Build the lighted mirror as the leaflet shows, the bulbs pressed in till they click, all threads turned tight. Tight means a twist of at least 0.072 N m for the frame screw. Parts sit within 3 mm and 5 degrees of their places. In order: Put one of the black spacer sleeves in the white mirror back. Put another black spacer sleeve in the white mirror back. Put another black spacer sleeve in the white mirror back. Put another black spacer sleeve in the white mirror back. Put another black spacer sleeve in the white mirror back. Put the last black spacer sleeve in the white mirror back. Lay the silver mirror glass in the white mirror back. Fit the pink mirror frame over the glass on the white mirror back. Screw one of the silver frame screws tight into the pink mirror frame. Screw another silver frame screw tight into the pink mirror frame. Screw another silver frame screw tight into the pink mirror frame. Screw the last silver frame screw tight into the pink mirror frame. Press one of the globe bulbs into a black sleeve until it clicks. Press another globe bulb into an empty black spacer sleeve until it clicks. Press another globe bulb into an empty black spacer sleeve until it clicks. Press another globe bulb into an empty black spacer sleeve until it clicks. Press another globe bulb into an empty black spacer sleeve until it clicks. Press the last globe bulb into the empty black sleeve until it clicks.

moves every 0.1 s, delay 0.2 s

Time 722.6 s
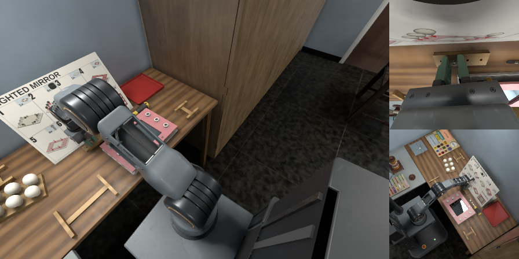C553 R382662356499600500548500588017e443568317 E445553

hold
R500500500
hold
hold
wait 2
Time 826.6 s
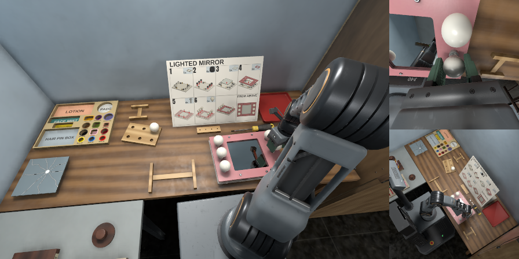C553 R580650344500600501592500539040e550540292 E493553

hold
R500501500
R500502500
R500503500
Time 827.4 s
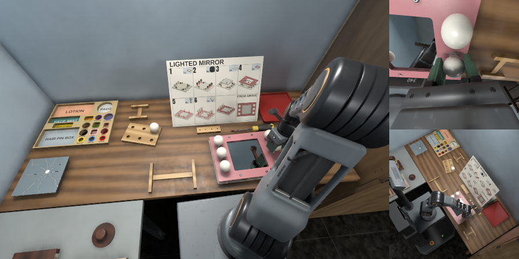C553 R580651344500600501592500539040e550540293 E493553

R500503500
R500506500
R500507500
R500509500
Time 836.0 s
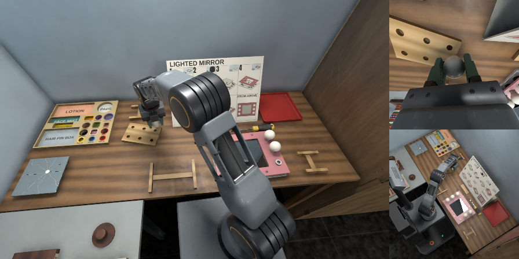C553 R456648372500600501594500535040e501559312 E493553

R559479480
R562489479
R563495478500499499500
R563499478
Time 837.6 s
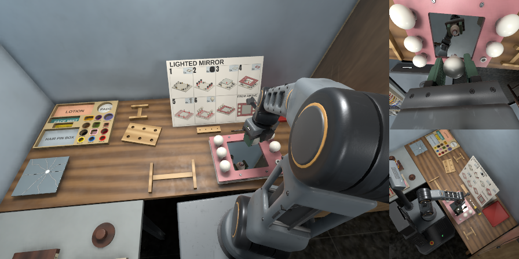C553 R555634339499600500592501538040e537535272 E493553

R547525484
R530526490
R515522495
R505514498
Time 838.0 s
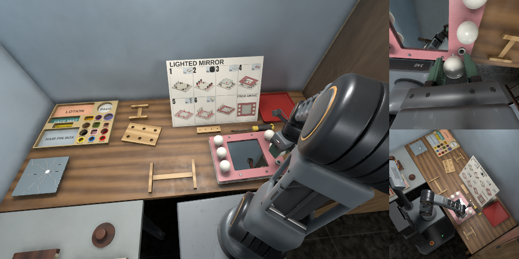C553 R578641331499600500592501539040e543536278 E493553

hold
hold
hold
R500501500
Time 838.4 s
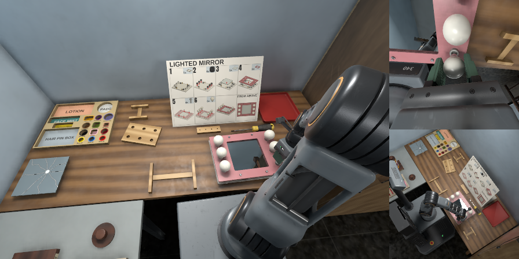C553 R582647330500600500592500539040e547537282 E493553

R500503500
R500505500
R500505500
R500504500
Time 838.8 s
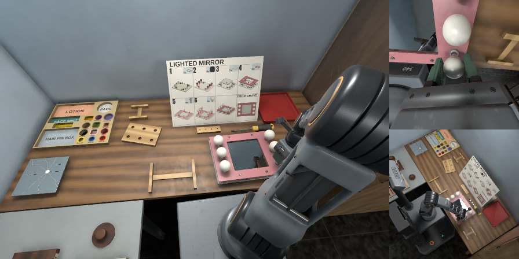C553 R582648330500600500592500539040e547537282 E493553

R500503500
R500503500
R500503500
R500504500
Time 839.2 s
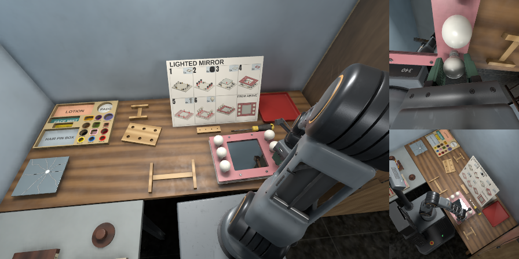C553 R582650330500600500592500539040e548537284 E493553

R500504500
R500503500
hold
hold
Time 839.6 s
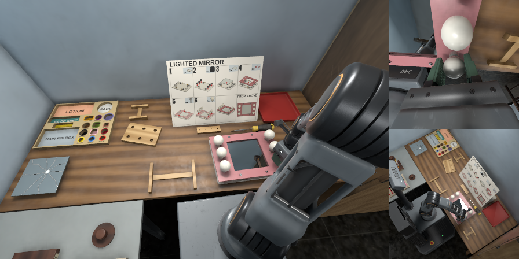C553 R582651330500600500592500539040e549538285 E493553

hold
R500503500
R500506500
R500507500
R500509500
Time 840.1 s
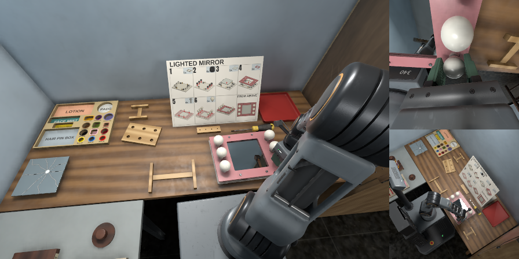C553 R582652330500600500592500539040e549538285 E493553

R500512500
R500514500
hold
hold
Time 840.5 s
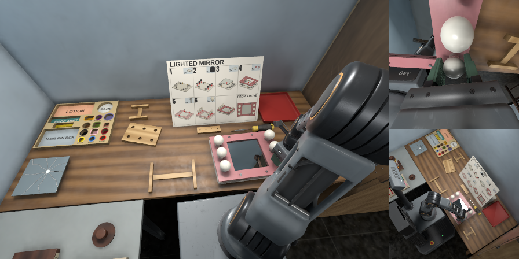C553 R582653330500600500592500539040e550538286 E493553

R500509500
R500505500
R500501500
R500498500
hold
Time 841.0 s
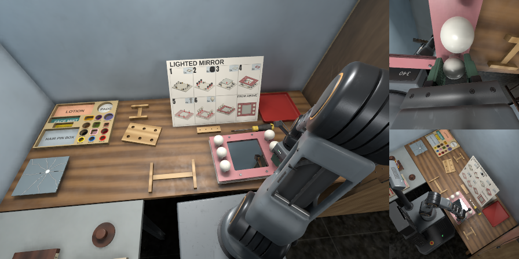C553 R582653330500600501592500539040e550538286 E493553

hold
R500500500500500500500
hold
hold
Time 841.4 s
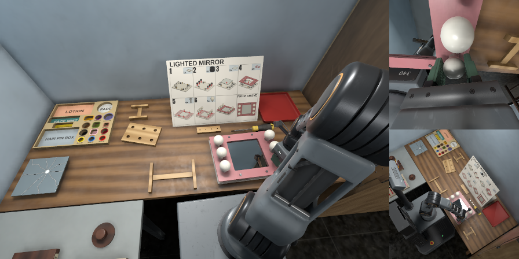C553 R582653330501600501592499539040e549538286 E493553

hold
R500500500500500501510
R500500500500500501509
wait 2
R500499500
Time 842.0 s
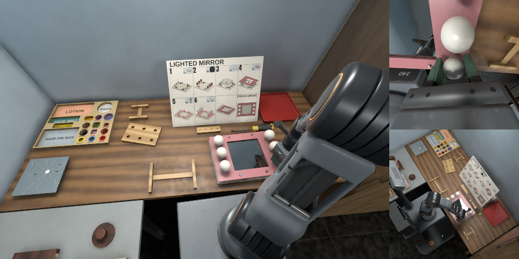C553 R582653330501600501592499539040e549538286 E493553

R500492500499500501500
R500483500
R500473500
R500465500
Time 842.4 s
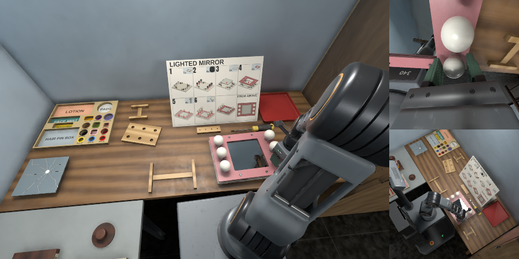C553 R581652330500600500592500539049e549538285 E493553

R500458501
R500454501
R500461500
R500471500
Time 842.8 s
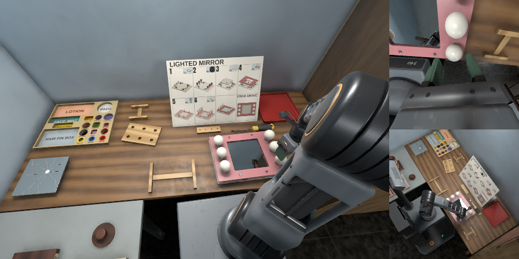C553 R582638330500600500592500539049e542535276 E493553

R501485500
hold
R500500500
hold
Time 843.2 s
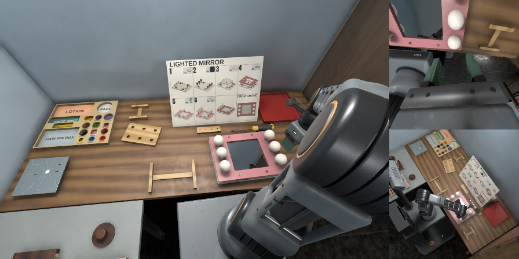C553 R582625330500600500592500539049e538535270 E493553

hold
hold
hold
hold
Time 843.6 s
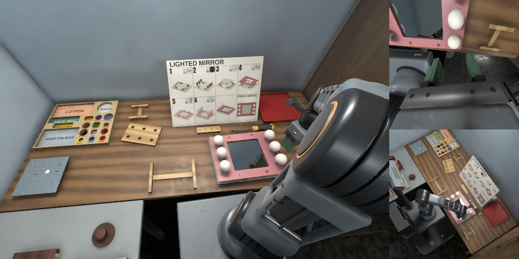C553 R582625330500600500592500539049e538535270 E493553

hold
hold
hold
hold
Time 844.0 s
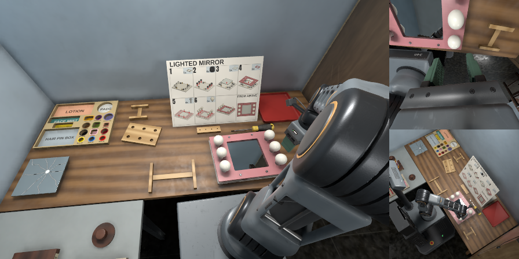C553 R582625330500600500592500539049e538535270 E493553

done
